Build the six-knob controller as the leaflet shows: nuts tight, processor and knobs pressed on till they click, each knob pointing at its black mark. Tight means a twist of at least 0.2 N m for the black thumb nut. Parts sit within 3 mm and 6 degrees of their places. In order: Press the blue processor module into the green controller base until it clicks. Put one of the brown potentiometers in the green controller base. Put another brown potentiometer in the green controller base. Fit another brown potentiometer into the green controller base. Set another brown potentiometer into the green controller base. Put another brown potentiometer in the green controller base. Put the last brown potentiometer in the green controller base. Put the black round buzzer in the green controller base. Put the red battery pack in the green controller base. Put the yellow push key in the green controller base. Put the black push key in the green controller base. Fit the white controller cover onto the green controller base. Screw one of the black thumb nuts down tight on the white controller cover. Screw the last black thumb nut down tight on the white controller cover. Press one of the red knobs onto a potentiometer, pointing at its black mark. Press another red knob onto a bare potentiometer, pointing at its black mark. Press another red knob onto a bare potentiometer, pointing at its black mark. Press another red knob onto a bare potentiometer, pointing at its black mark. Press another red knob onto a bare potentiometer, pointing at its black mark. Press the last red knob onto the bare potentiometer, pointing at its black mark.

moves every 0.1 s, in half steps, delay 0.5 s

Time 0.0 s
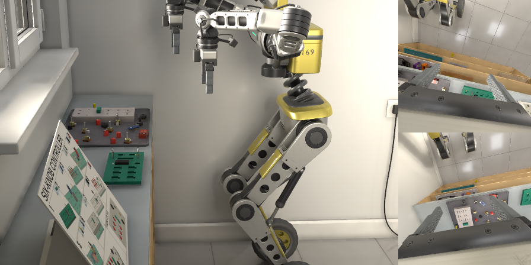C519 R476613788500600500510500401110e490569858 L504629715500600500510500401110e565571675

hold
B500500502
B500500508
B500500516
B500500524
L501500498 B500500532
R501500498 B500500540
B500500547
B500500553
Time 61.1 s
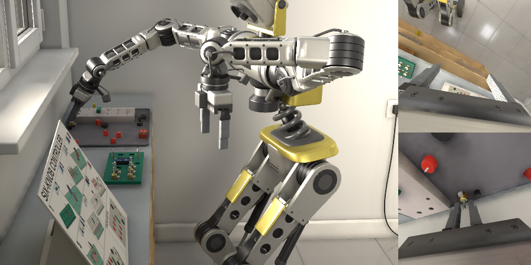C519 R381674770452588505490501400019e469598792 L507629593500600500534500406110e575570570

hold
hold
hold
hold
hold
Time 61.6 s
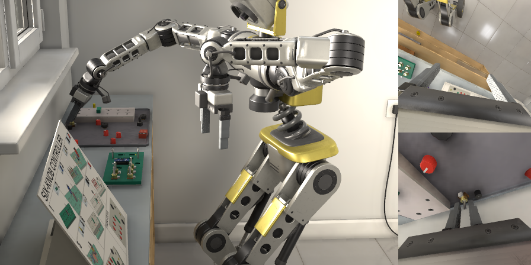C519 R381674770452588505490500400018e470598792 L507629593500600500534500406110e575570570

R512466497
R527432491
R538422469500502500500
R542438441500504500500
R545460415501506498500e497480495
R550476399501506498500e482478481
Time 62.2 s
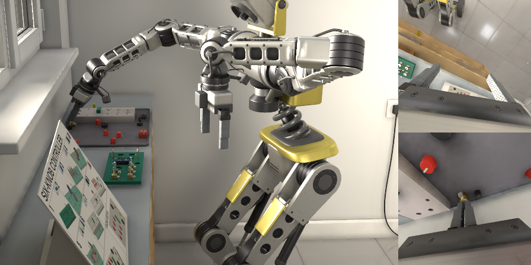C519 R382674770452588505490500400005e471597793 L507629593500600500534500406110e575570570

R553490389500506500500e471478466
R553498389500508500500
R553498389498508499500
R554498387498508499500
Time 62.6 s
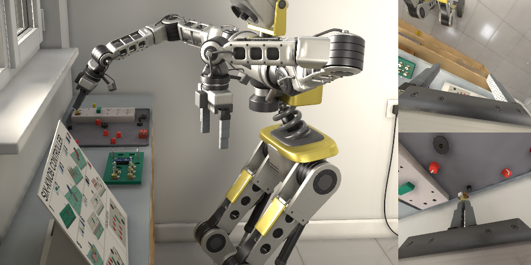C519 R390659761452587506488500401005e474593797 L507629593500600500534500406110e575570570

R554500387500508500500
R556500388500508500500
R555498390498506499500e460482409
R553498389498506499500
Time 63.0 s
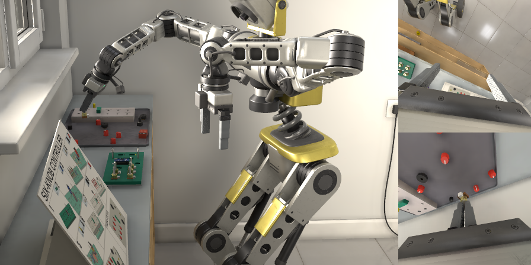C519 R401657738452587509483500401005e467589788 L507629593500600500534500406110e575571570

R553498389500508500500
R554500387500508500500
R553500389500506500500
R552504393498506499500
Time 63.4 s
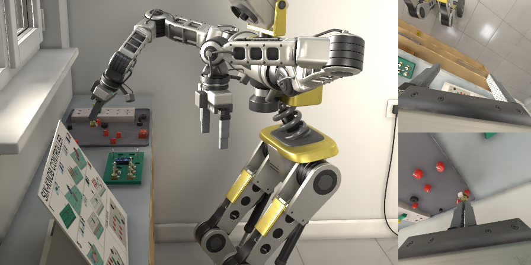C519 R413657713453587511477500403005e457586770 L507629593500600500534500406110e575571570

R549514401498506499500
R543526414500504500500
R529536438500502500500
R517544463
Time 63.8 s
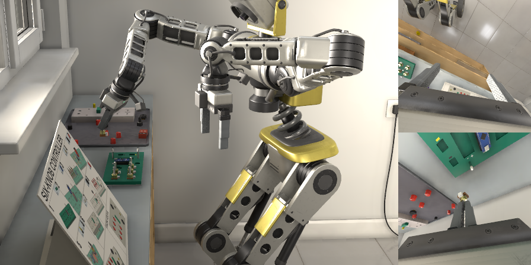C519 R424656689453587514472500404005e452585746 L507629593500600500534500406110e575570570

R508548483
R502546494
R500530500
R500512500
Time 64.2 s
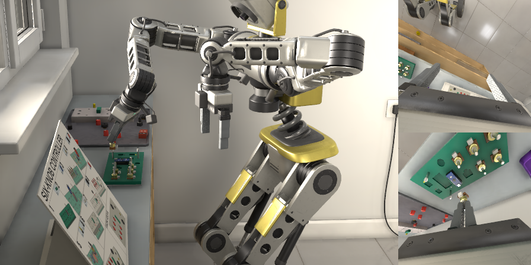C519 R434660669454588516468501405005e453590727 L507629593500600500534500406110e575571570

R500502500
hold
hold
hold
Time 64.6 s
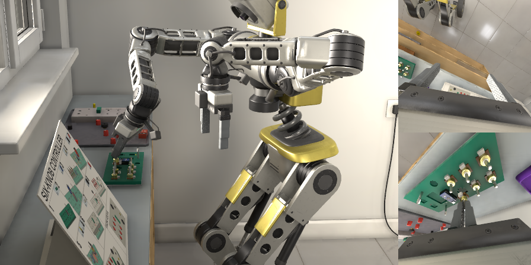C519 R435670665454588516468500405005e453595723 L507629593500600500534500406110e575571570

hold
R500502500
R500506500
R500508500
R500508500
R500508500
R500506500
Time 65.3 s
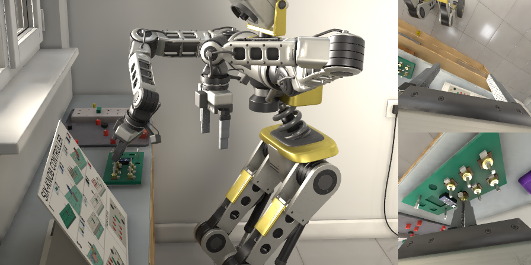C519 R436671665454588516468500405005e453595723 L507629593500600500534500406110e575571570

hold
hold
R502502501500500500510
R502502501500500500506
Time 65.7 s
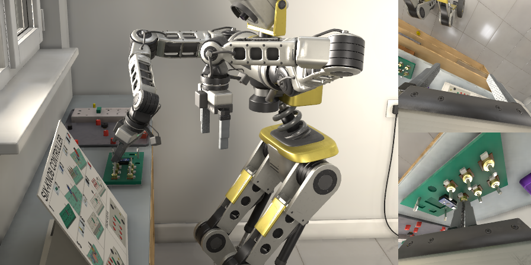C519 R436672665454588515468500405005e453596723 L507629593500600500534500406110e575571570

hold
hold
hold
hold
R498466503
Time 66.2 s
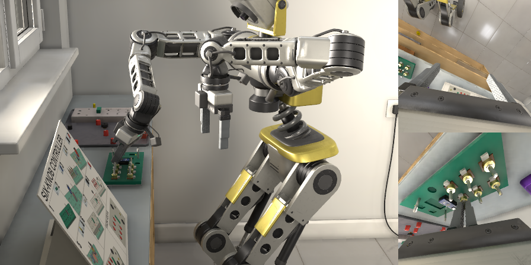C519 R436673665454587516468500405011e453596723 L507629593500600500534500406110e575571570

R493434512
R479434539500496500500
R462456570500494500518
R450478591500492500500
R444492602500492500500e499482610
R444500606500492500500e508486609
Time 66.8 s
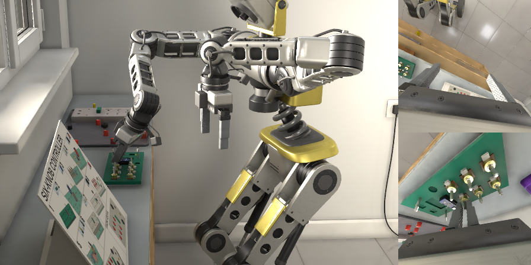C519 R435668666454587516468500405011e453592725 L507629593500600500534500406110e575571570

R442502607500492500500
R442504607501492498500
R442502607500492500500
R444502606500492500500
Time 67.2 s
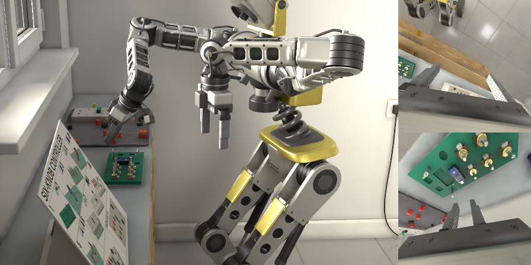C519 R427660682453588513473500404029e451587746 L507629593500600500534500406110e575571570

R444502606502492501500
R444504606502492501500
R444502606500492500500e538508564
R442502607500492500500e538508556
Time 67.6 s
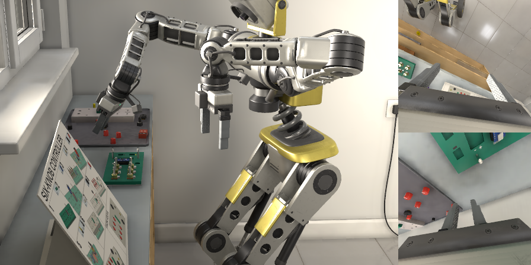C519 R415660705453588510479500402029e456587768 L507629593500600500534500406110e575571570

R444502606500490500500e533508545
R446508603500492500500
R449512592500494500500
R457526576502494501500
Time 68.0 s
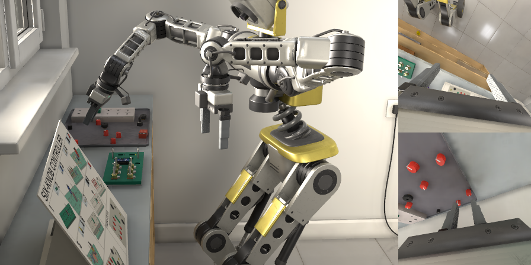C519 R403661728453588507485500401029e464589785 L507629593500600500534500406110e575571570

R464534558
R478526534
R491510511500500500500
hold
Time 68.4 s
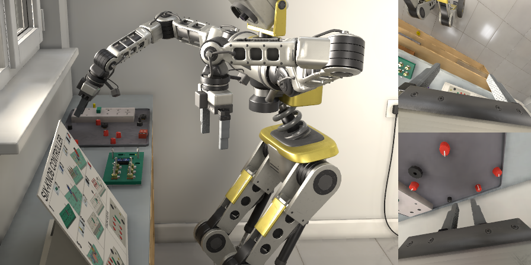C519 R391662751452588504491499400029e470592793 L507629593500600500534500406110e575571570

hold
hold
R493520499
R484540500
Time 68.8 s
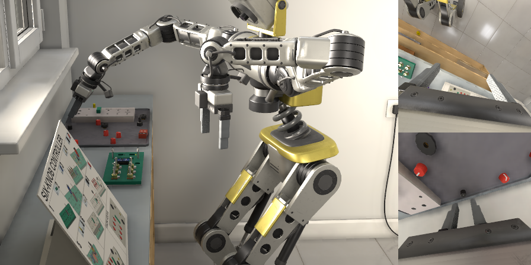C519 R384668762452588503493500400029e470594792 L507629593500600500534500406110e575571570

R483546502
R487536500
R493522499
R496510499
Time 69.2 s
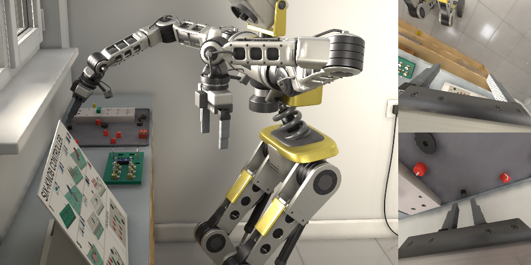C519 R384669762452588503493500400029e469595792 L507629593500600500534500406110e575571570

R497502500
hold
hold
R500500500500500500471
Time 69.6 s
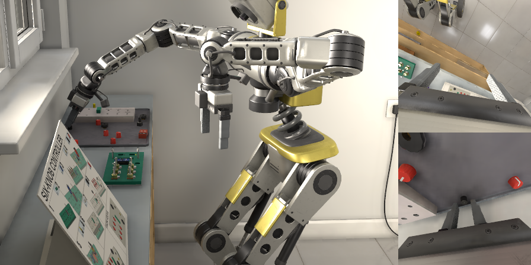C519 R381677762452588503493500400029e466598788 L507629593500600500534500406110e575571570

hold
hold
hold
hold
hold
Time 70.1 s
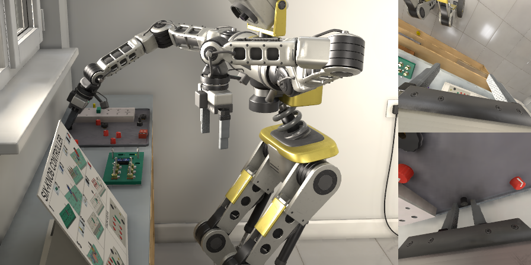C519 R381677762452588503493500400021e466598788 L507629593500600500534500406110e575571570

R515464497
R530430491500504500500
R544422471500516500500
R555438447501530498500e504466501
R566460424501542498500
R572478409500552500500
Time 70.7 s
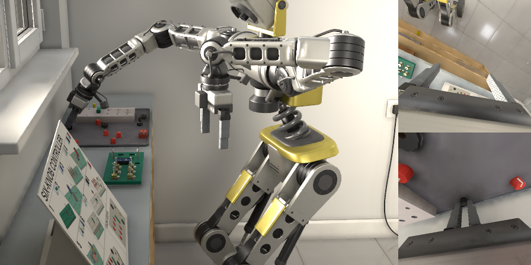C519 R382675761452588503493500400015e467597789 L507629593500600500534500406110e575571570

R577492403500556500500
R579496402500556500500
R580498400500556497500
R581500398500558497500e452488393
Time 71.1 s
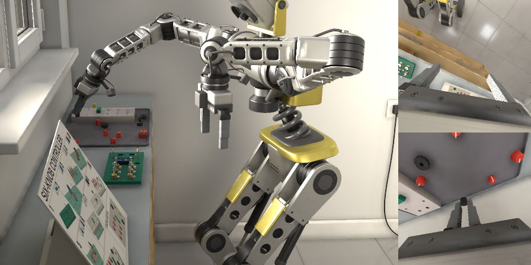C519 R393661751454588513474500403015e469590791 L507629593500600500534500406110e575570570

R581500398500558500500
R580500400500558500500
R581500398498556499500
R580498397498556499500
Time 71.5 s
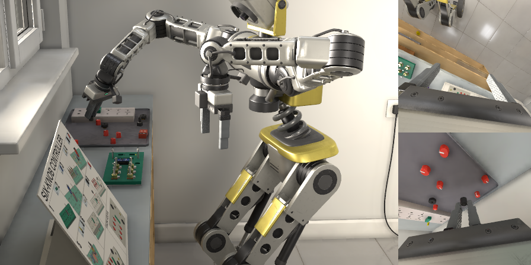C519 R410660730463588530437500422015e459588775 L507629593500600500534500406110e575570570

R581498396500556500500
R581502398500554500500
R575512406500546500500
R563524418500538500500
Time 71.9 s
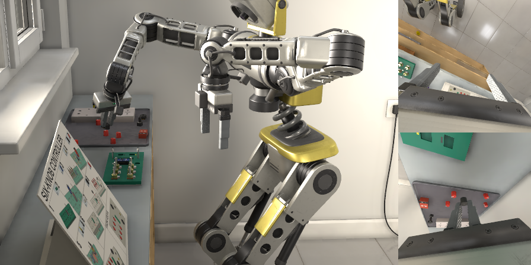C519 R427659707479588543410500456015e452588751 L507629593500600500534500406110e575570570

R546538439499526502500e514524437
R528546461497516500500
R514550483
R504548495
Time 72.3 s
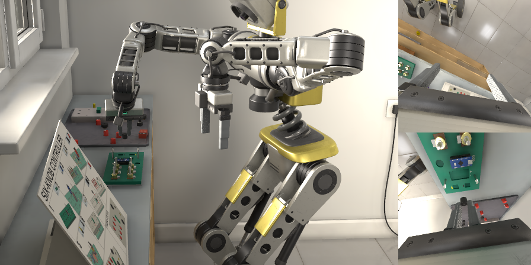C519 R444660686497587548400500493015e452593728 L507629593500600500534500406110e575570570

R500532500
hold
R500502500
hold
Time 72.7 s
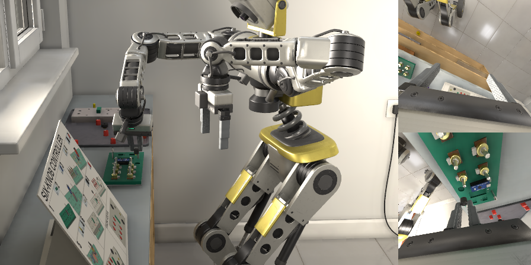C519 R451669676504588548400500507015e454599718 L507629593500600500534500406110e575571570

hold
hold
R500502500
R498506499
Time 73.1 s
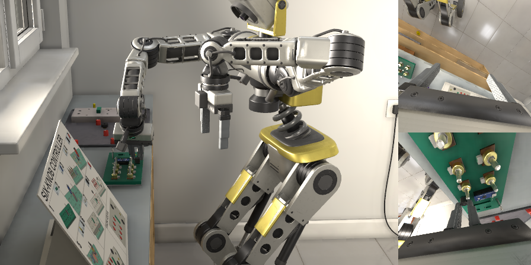C519 R451674676503588548400500507015e454601718 L507629593500600500534500406110e575571570

R498508499
R500510500
R500510500
R501508498
hold
R500502500500500500500
hold
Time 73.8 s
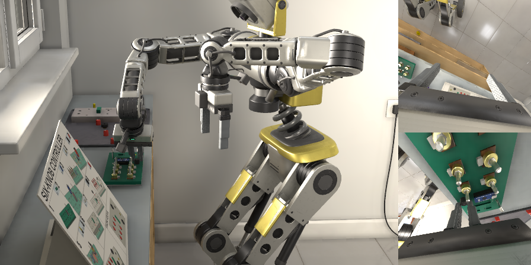C519 R451675676503588548400500507015e455602717 L507629594500600500534500406110e575571570

R500502500500500500510
R500502500500500500506
hold
hold
hold
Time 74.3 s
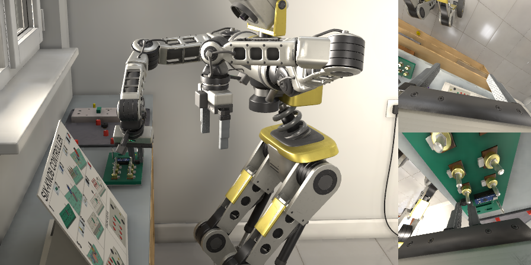C519 R451676676503588548400500507015e455602717 L507629593500600500534500406110e575571570

hold
R500462500
R501426506
R498424534493500499500
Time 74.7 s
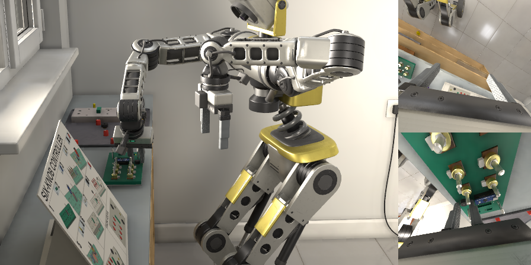C519 R451676676503588548400500507021e455602717 L507629593500600500534500406110e575571570

R498446567486500502518
R494472597479500501500
R496490614474500500500
R495502624474500500500
R497506626473498502500
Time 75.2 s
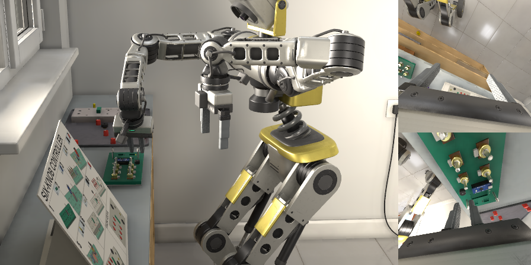C519 R451664679503589546400500506021e453595723 L507629593500600500534500406110e575571570

R497508626473498502500
R497508623474500500500
R496510620474500500500
R497514613477500500500
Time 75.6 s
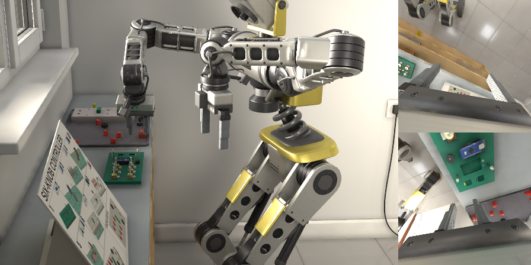C519 R450661702502595530400500506039e452591756 L507629593500600500534500406110e575571570

R496528594484500500500
R498538570490500500500
R499528540494500501500
R499512517
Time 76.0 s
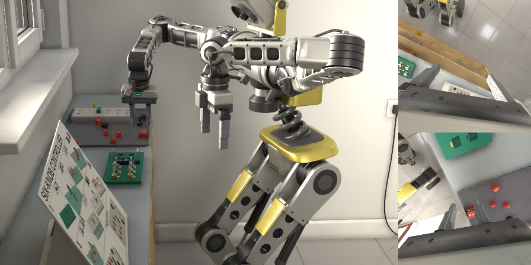C519 R450663729500600509400500505039e469595792 L507629593500600500534500406110e575571570

hold
hold
hold
R501520498
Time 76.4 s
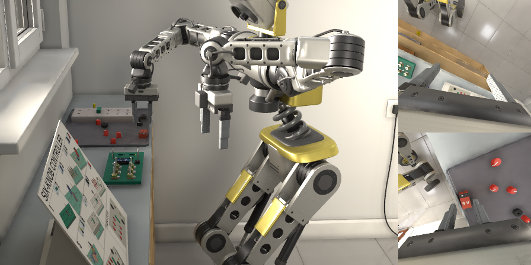C519 R450669744500600500400500505039e485599805 L507629593500600500534500406110e575571570

R501538498500498500500
R501542498
R500536500e487500494
R500524500
R500510500
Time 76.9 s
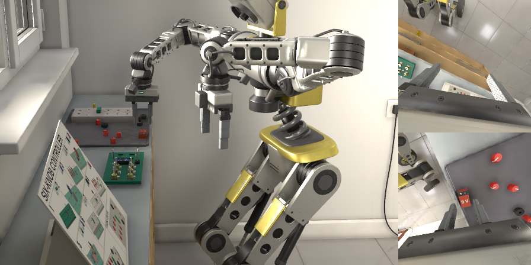C519 R449669745500600500400500505039e485600805 L507629593500600500534500406110e575571570

hold
R500500500
hold
hold
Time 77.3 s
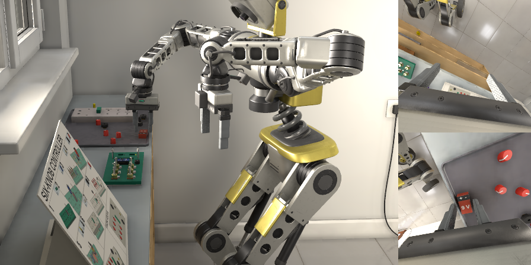C519 R450678745500600500400500504039e483600804 L507629593500600500534500406110e575570570

R500500500501500498461
hold
R500500500500500500500
hold
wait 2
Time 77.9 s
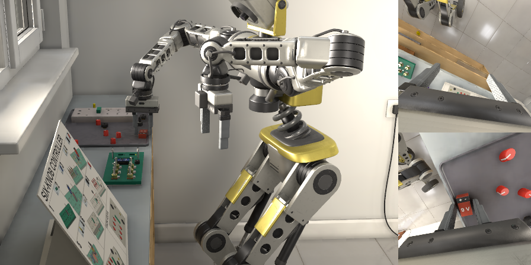C519 R450678744500600500400500504039e483600804 L507629593500600500534500406110e575571570

hold
hold
hold
hold
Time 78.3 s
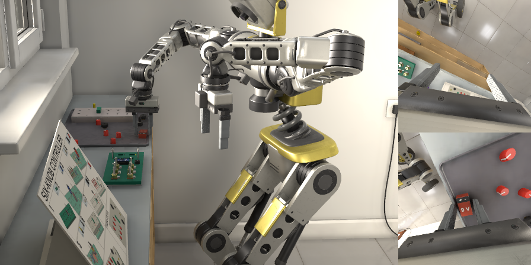C519 R450678745500600500400500504039e483600804 L507629593500600500534500406110e575571570

R500462497500502500500
R497428490500506500500
R494422462500526500500
R491438431500548500500
R488460403501568498500
R486478389501580498500e414476416
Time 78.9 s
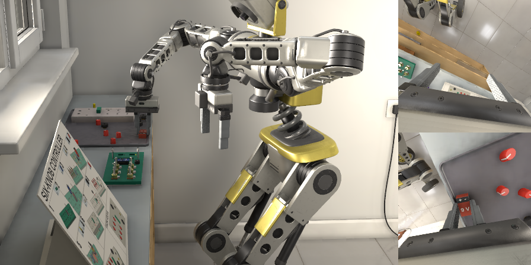C519 R450678745501600500400501504026e484600804 L507629593500600500534500406110e575571570

R484490382500586500500e418478404
R484494382499590502500e428482394
R485498381499590502500
R486500384499586502500
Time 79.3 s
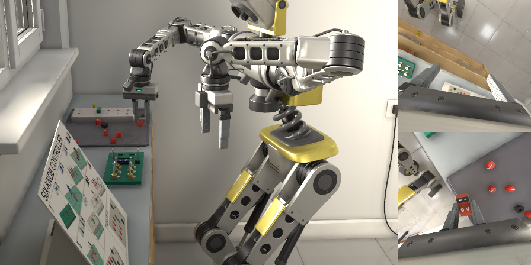C519 R448663734500600500404500529026e474596797 L507629593500600500534500406110e575571570

R487512392500574500500
R487524405499558502500
R491536431499540502500
R494544457499524502500
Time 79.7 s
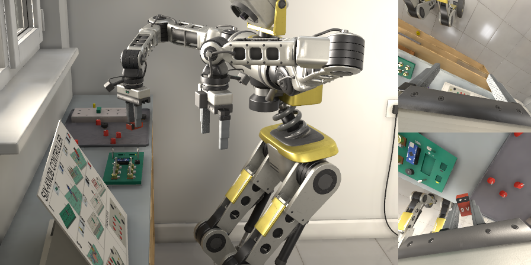C519 R445661709501600501441500581026e458592775 L507629593500600500534500406110e575570570

R497550482
R498546496
R499530502
R500512500
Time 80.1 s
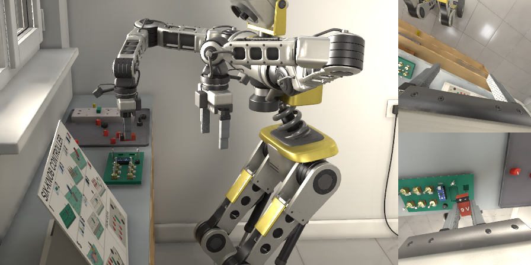C519 R442664686500600501487499599026e451595755 L507629593500600500534500406110e575570570

R500502500
hold
hold
R500500503498502499500
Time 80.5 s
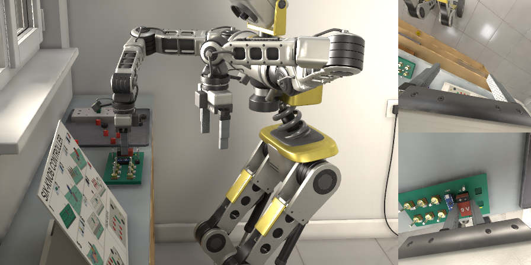C519 R441674683500600500494500600026e451599751 L507629593500600500534500406110e575570570

R500502503
R500506500
R500508500
R500510500
R500510500
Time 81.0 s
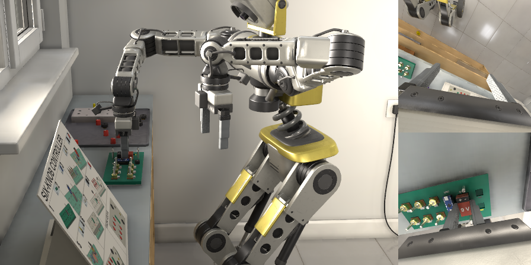C519 R441675683500600500494500600026e451600752 L507629593500600500534500406110e575570570

R500506500
R500502500
hold
hold
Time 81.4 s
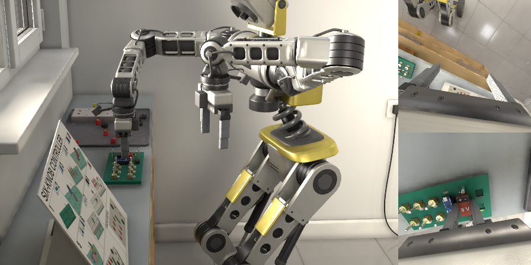C519 R441676683500600499495501600026e451601752 L507629593500600500534500406110e575570570

R500502500500500500510
R500502500500500500506
hold
hold
hold
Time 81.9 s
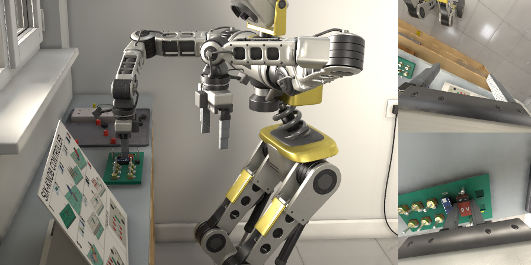C519 R441677683500600500495501600026e451601752 L507629593500600500534500406110e575570570

R500502497500500500500
hold
hold
R500464497e500476503 Le500502500
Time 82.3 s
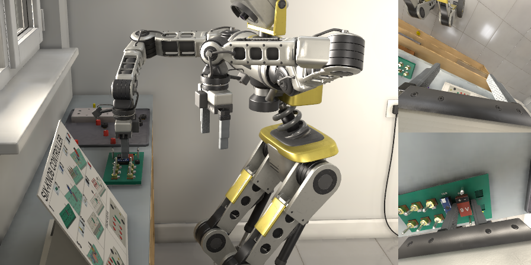C519 R441677683500600500495500600031e451601752 L507629594500600500534500406110e575570570

R498428503500502500500e503456512
R489420527500506503500 Le500500500
R479440558500514503492
R468464587501520506500
R462486608501526508500
R456496619500528510500
R455502620501528508500
